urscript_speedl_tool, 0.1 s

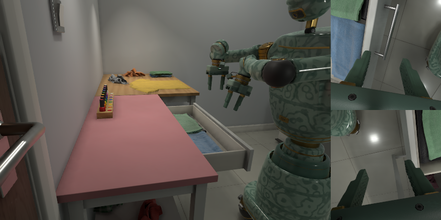R 284 236 1107, 0 100 0, -98 0 -22, 60. L 320 289 928, -30 95 -7, 93 30 22, 48. Base. Camera 1132, 1 32 95, 100 -2 0

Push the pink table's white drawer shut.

speedl(in_tool([0.000, 0.000, 0.000, 0.00, 0.00, 0.00]), a=5) # right
rq_move(115) # right
speedl(in_tool([0.005, 0.026, 0.081, 0.54, 0.03, -0.01]), a=5) # left
rq_move(150) # left
set_base([0.000, 0.000, 0.00])
